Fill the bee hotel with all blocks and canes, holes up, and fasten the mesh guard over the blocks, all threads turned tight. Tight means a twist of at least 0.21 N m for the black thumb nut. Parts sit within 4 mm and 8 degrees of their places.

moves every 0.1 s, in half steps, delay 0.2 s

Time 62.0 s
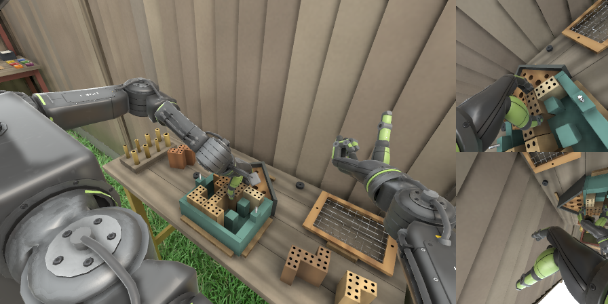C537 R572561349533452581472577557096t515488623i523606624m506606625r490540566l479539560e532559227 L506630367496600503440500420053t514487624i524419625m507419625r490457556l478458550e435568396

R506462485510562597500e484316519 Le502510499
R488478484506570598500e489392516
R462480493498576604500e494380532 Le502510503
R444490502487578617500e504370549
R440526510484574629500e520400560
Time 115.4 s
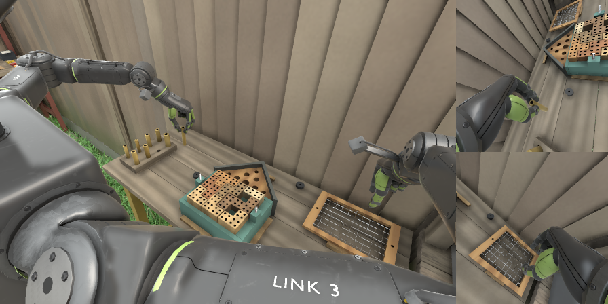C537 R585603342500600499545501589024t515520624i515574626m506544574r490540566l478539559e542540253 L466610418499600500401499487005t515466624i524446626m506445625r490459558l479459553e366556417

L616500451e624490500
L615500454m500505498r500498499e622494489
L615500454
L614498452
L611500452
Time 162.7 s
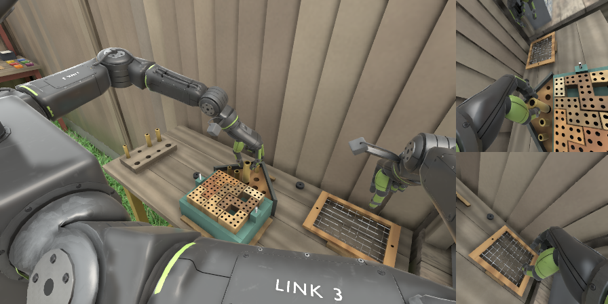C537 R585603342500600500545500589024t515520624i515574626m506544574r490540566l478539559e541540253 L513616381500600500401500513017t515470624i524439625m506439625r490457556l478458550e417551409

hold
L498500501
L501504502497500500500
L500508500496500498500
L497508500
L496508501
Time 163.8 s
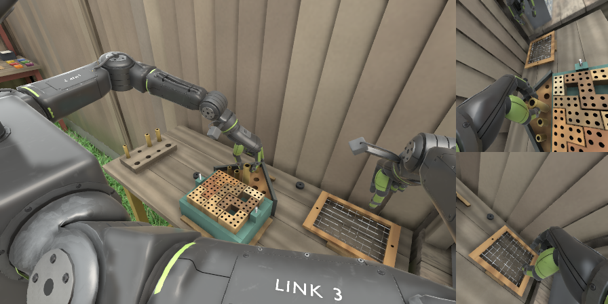C537 R585603342500600500545500589024t515520624i515574626m506544574r490540566l478539559e541540253 L513620381501600499401501513017t515470624i524439625m506439625r490457556l478458550e417555409

L497508500
L497508500
L497508500
L497510500
L497510500
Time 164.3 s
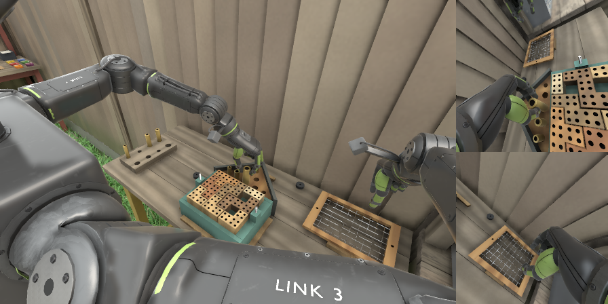C537 R585603342500600500545500589024t515520624i515574626m506544574r490540566l478539559e541540253 L513623381501600499401501513017t515470624i524439625m506439625r490457556l478458550e418556409

L497510500
L497508500
L496508498
L496508498
L497510500
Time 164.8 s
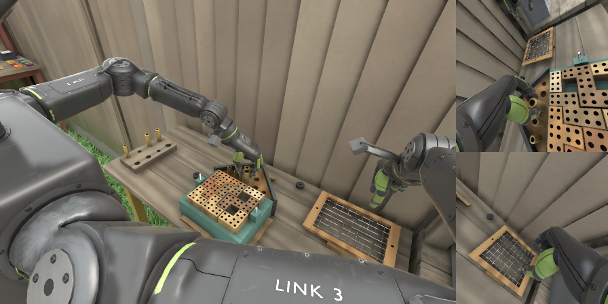C537 R585603342500600500545500589024t515520624i515574626m506544574r490540566l478539559e541540253 L513626381501600499401501513017t515470624i524439625m506439625r490457556l478458550e418558409

L496510501
L496510501
L497508500
L497508500
L497504500
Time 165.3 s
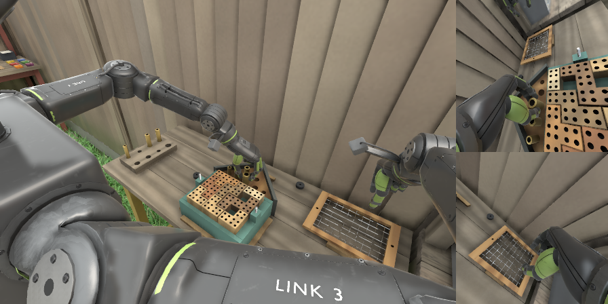C537 R585603342500600500545500589024t515520624i515574626m506544574r490540566l478539559e541540253 L513629381501600499401501513017t515470624i524439625m506439625r490457556l478458550e418560409

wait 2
L497500500t500494499i499503499m500503499
Lt500499500i500501500m500501500
Lt500502500i500498500m500498500
L497494500t500504500i500496500m500496500
L497480500t500508500i500489500m500489500r500501502l500501501e503484498
L493462500m500490500r500502504l500501503
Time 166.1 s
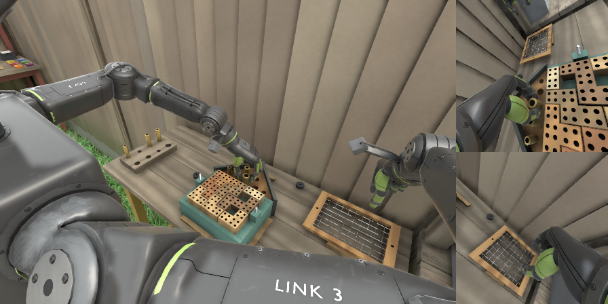C537 R585603342500600500545500589024t515520624i515574626m506544574r490540566l478539559e541540253 L513630381501600499401501513020t515473624i524437625m506438625r490457556l478458550e418561408

L471444514t500504500i500494500r500503505l501502506
L444436532m500498500r500501506l501501504
L416452548l501502504
L399476558r500500504l501502503e401486531
L391492564r500500502e392494526
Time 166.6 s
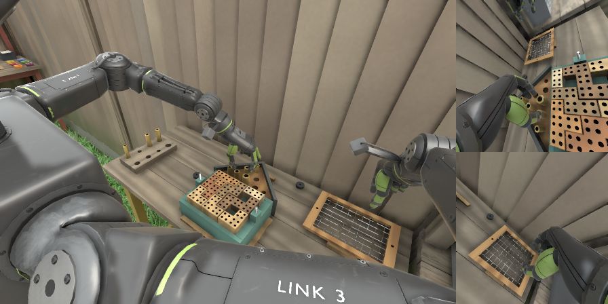C537 R586603341500600500545500589024t515520624i515574626m506544574r490540566l478539559e541540253 L505618386501600499401501513037t515479624i524428625m506427625r490459562l479460556e406553414

L391500564t500499500r500500502l500500502e393502517
L391504564501500502500
L391502564r500500501
L391502564
L389504565e396514485
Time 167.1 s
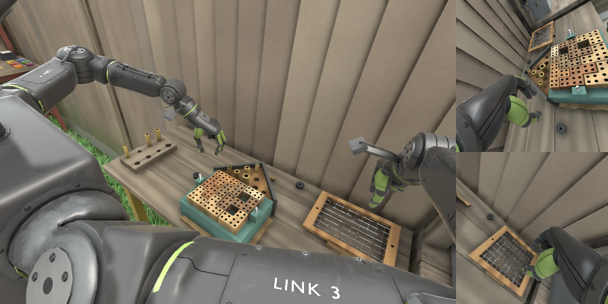C537 R585603342500600500545500589024t515520624i515574626m506544574r490540566l478539559e542540253 L476617404501600499401501513036t515479624i524428625m506427625r490459565l479461559e374554418

L389504565e403510477
L391502564501500502500e413510473
L391504564
L392500566
L391504564
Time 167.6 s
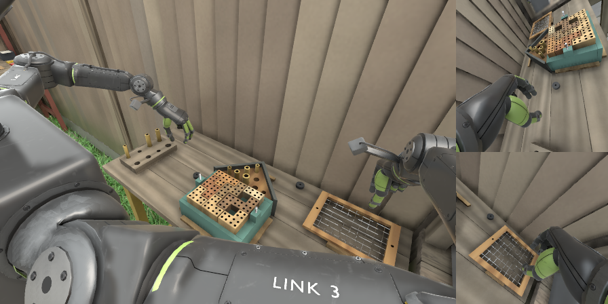C537 R585603342500600500545500589024t515520624i515574626m506544574r490540566l478539559e542540253 L443619424501600500401501512036t515478624i524428625m506427625r490459566l479461559e347558411

L392502563
L400506560501500502500
L409510552
L441516534
L474520515
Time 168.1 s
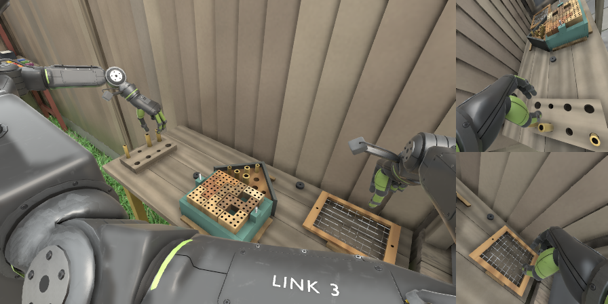C537 R585603342500600500545500589024t515520624i515574626m506544574r490540566l478539559e542540253 L415621442500600500401500512036t515478624i524428625m506427625r490459566l479461559e332561403

L494512502
hold
hold
hold
L499498498
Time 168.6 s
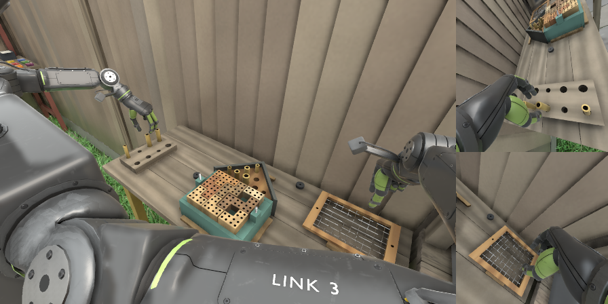C537 R585603342500600500545500589024t515520624i515574626m506544574r490540566l478539559e542540253 L412624444500600500401500512036t515478624i524428625m506427625r490459566l479461559e332561402

hold
hold
hold
L502498499
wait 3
L500518500t500495500i500505500m500505500
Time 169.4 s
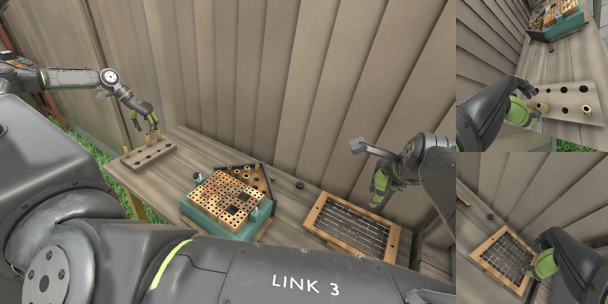C537 R585603342500600500545500589024t515520624i515574626m506544574r490540566l478539559e542540253 L412624444500600500401500512036t515478624i524428625m506427625r490459566l479461559e332561402

L500536500
L500538500t500495500i500506500m500505500
L500528500t500495500i500506500m500505500
L499514498t500496500i500506500m500505500e504498505
Lt500496500i500506500m500505500e501492502
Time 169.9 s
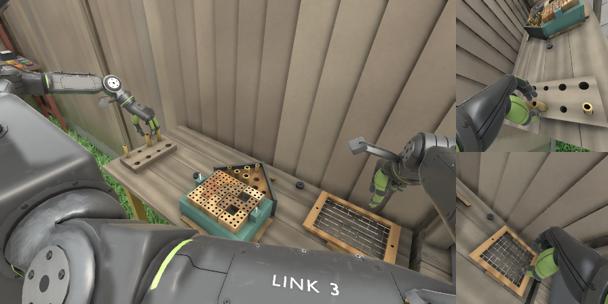C537 R585603342500600500545500589024t515520624i515574626m506544574r490540566l478539559e542540253 L413631444500600500401500512024t515473624i524434626m506433625r490459566l479461559e334563403

Lt500496500i499506500m500505500
Lt500495500i499506500m500505500
L499500498t500495500i500506500m500505500
L499498498t500498499i500502499m500501499
L499488498t500493497i499503498m500502498r500500499
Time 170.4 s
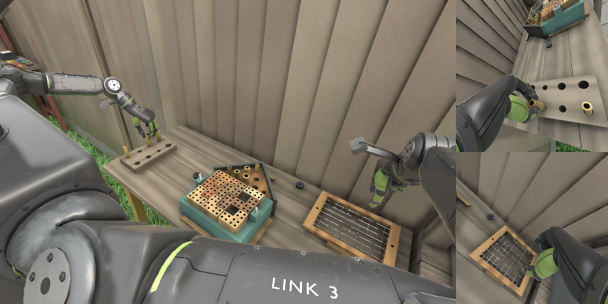C537 R585603342500600500545500589024t515520624i515574626m506544574r490540566l478539559e542540253 L413632444500600500401500512013t515469625i524442626m506440626r490459566l479461559e334562404

L499474498t501488496i499504498m500504498r500500497l501500498
L502452496t501487496i499505498m500505498
L513434490i499506498r500500497l501499497
L544434475t501489497m499506497r500500497
L576442458l501500497
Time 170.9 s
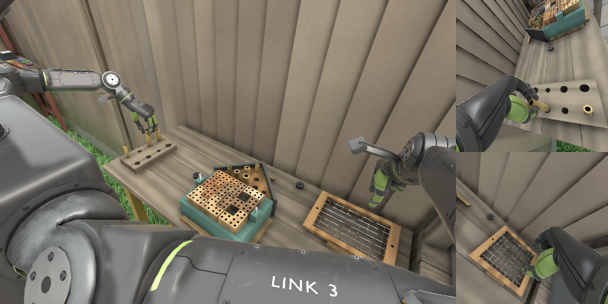C537 R585603342500600500545500589024t515520624i515574626m506544574r490540566l478539559e542540253 L414622443500600500401500512011t515467624i524442625m507440625r490460563l479461557e333561403

L598460447r500500497l500500498
L605474444e554482532
L605482444m500505498r500499497l500500498e566480535
L606484441e572478533
L606486441
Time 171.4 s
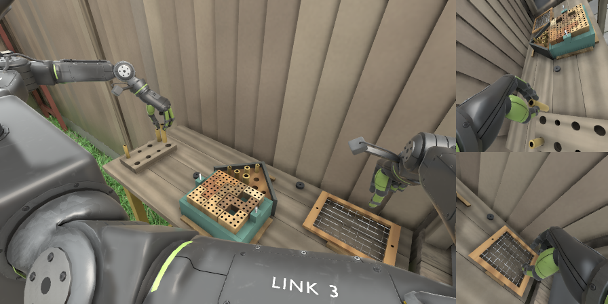C537 R585603342500600500545500589024t515520624i515574626m506544574r490540566l478539559e542540253 L443612428499600500401499512011t515467624i524442625m506440625r490459558l479461553e345556410

L606486441r499499498l500499499
L605484444
L605484444e598478517
L604486442r500499499l500499499e604476510
L604486442e608480502
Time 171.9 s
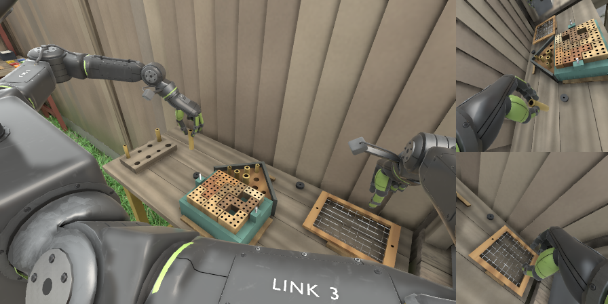C537 R585603342500600500545500589024t515520624i515574626m506544574r490540566l478539559e542540253 L472609412499600500401499512011t515467624i524442625m506440625r490458556l478460552e370551417

L604486442e610484493
L604484442e611488485
L603486444e609490476
L603488444e606494468
L604494445e607502460
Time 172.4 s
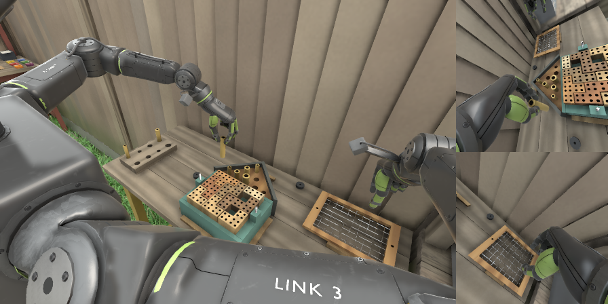C537 R585603342500600500545500589024t515520624i515574626m506544574r490540566l478539559e541540253 L499606398499600500401499512011t515467624i524442625m506440625r490457556l478459551e401546414

L598506447e604516455
L572532459e577526463
L540552477e549534476
L514548492e526530488
L500530500e509518496
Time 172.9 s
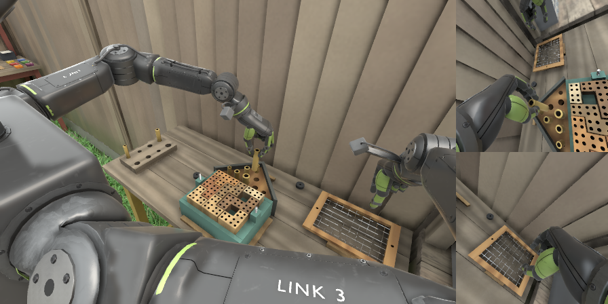C537 R586603341500600500545500589024t515520624i515574626m506544574r490540566l478539559e541540253 L522612385499600500401499512011t515467624i524442625m506440625r490457556l478459551e424551404

L496512501
hold
hold
hold
hold
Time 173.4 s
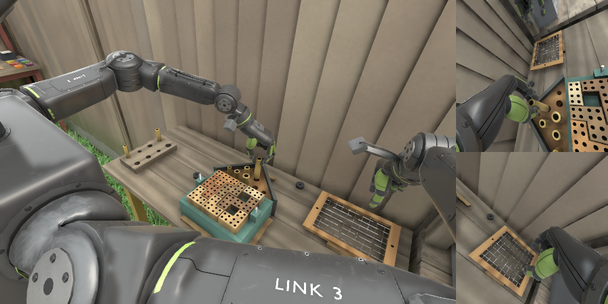C537 R585603342500600500545500589024t515520624i515574626m506544574r490540566l478539559e541540253 L523616385500600500401500512011t515467624i524442625m506440625r490457556l478459551e425553404

hold
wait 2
L496496501
L493496500
hold
hold
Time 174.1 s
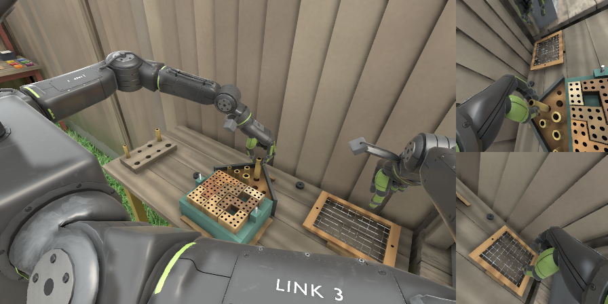C537 R585603342500600500545500589024t515520624i515574626m506544574r490540566l478539559e541540253 L522616385500600500401500512011t515467624i524442625m506440625r490457556l478459551e424552404

L497498500
hold
L498500497502500499500
L496504495504500495500
L495506494505500494500
L496508498
L497510500
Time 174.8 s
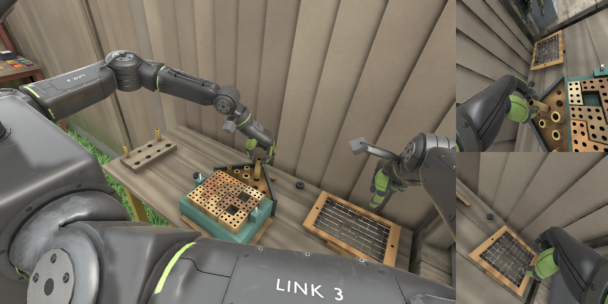C537 R585603342500600500545500589024t515520624i515574626m506544574r490540566l478539559e541540253 L522617385502600502401502512011t515467624i524442625m506440625r490457556l478459551e424552404

L497510500
L497508500
L497508500
L496510498
L496510498i498507498r500499500l500499500
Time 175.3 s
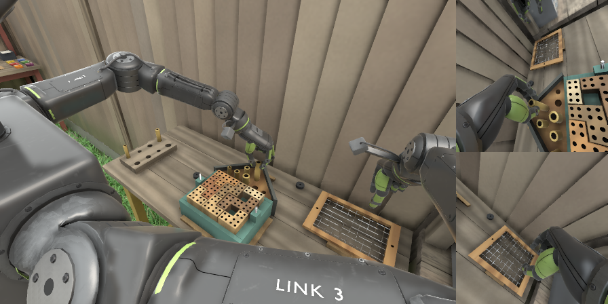C537 R585603342500600500545500589024t515520624i515574626m506544574r490540566l478539559e541540253 L522620385503600503401502512011t515467624i524442625m506440625r490457556l478459551e424554404

L496510498
L497508500
L497508500
L496508501
L496510501
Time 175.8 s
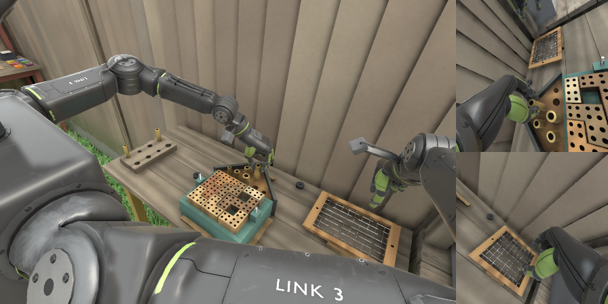C537 R585603342500600500545500589024t515520624i515574626m506544574r490540566l478539559e541540253 L522623385503600503401502512011t515467624i524443626m506440625r490457556l478458551e425556404

L497510500
L497510500
L497508500
L497508500
L496508498
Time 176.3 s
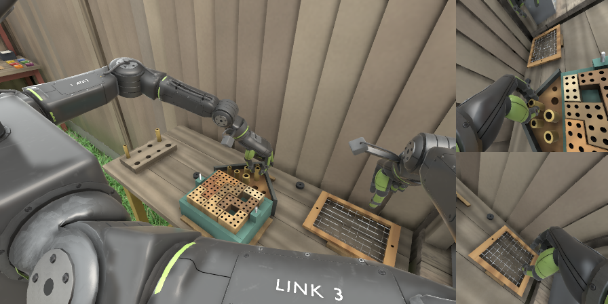C537 R585603342500600500545500589024t515520624i515574626m506544574r490540566l478539559e541540253 L522626385503600503401502512011t515467624i523443626m506440625r490457556l478458551e425558404

L496510498
L497510500
L497508500
L497508500
hold
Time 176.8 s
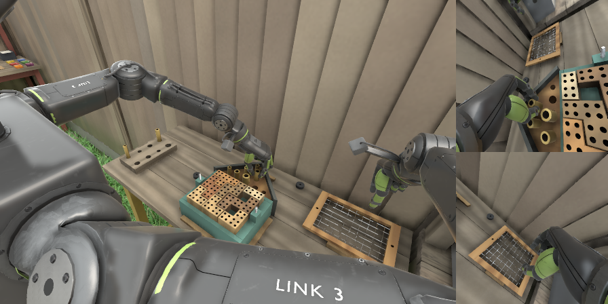C537 R585603342500600500545500589024t515520624i515574626m506544574r490540566l478539559e541540253 L522629385503600503401502512011t515467624i523443626m506440625r490457556l478458551e425559404

L497500500
L497498500
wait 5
L497500500t501493498i499504498m500503499
Lt500498500i500501500m500501500
L497498500t500502500i500498500m500498500
L497492500t500503500i500496500m500496500
L497480500t500506500i500491500m500493500r500501501l500500501
